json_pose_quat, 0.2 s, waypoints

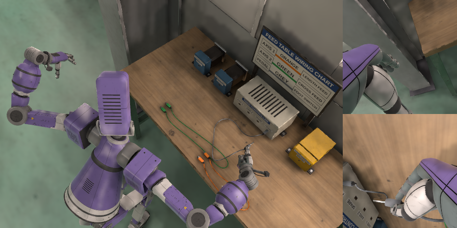R 494 -485 98, 85 53 0, 0 0 -100, 3, tips 16 35 124, 16 60 125, 7 45 64, -10 42 57. L 248 497 222, 0 0 -100, -100 0 0, 96, tips 15 12 123, 21 -106 124, 4 -106 125, -13 -107 122. Base. Camera -242 -593 1565, 39 31 -86, 61 -79 -1
{"right": {"position": [0.494, -0.485, 0.098], "rotation": [0.617, -0.619, 0.344, -0.343], "gripper": 0.003, "thumb": [0.016, 0.035, 0.124], "index": [0.016, 0.060, 0.125], "middle": [0.007, 0.045, 0.064], "ring": [-0.010, 0.042, 0.057]}, "left": {"position": [0.248, 0.497, 0.222], "rotation": [0.000, -0.707, 0.707, 0.000], "gripper": 0.096, "thumb": [0.015, 0.012, 0.123], "index": [0.021, -0.106, 0.124], "middle": [0.004, -0.106, 0.125], "ring": [-0.013, -0.107, 0.122]}, "base": [0.000, 0.000, 0.000]}

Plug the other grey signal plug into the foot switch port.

{"right": {"gripper": 0.000, "thumb": [0.017, 0.040, 0.123], "index": [0.017, 0.054, 0.124]}, "base": [0.000, -0.003, 0.000]}
